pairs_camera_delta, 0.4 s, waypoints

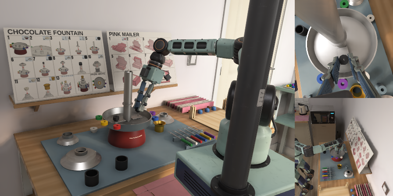R -36 34 1090, -37 93 5, -58 -27 77, 25. Base. Camera 1358, 5 -95 -29

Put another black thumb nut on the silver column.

position x=+0 y=+6 z=+2 grip=-25
